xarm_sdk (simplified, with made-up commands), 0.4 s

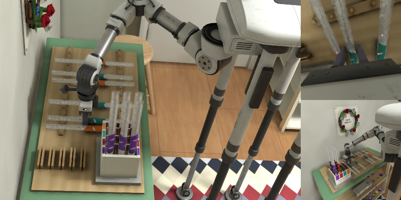R 692 46 38, -1 0 -100, -2 -100 0, 34. Base. Camera 688 1304 1366, -13 -71 -69, -99 6 13
arm.set_servo_cartesian([692.5, 46.0, 38.1, -179.9, 0.4, -1.0])
arm.set_gripper_position(264)
base.move(0.0, 0.0, 0.0)

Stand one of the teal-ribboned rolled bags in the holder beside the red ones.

arm.set_servo_cartesian([692.4, 46.2, 26.5, -179.9, 0.2, -1.0])
arm.set_gripper_position(102)
base.move(-0.2, -0.1, 0.0)
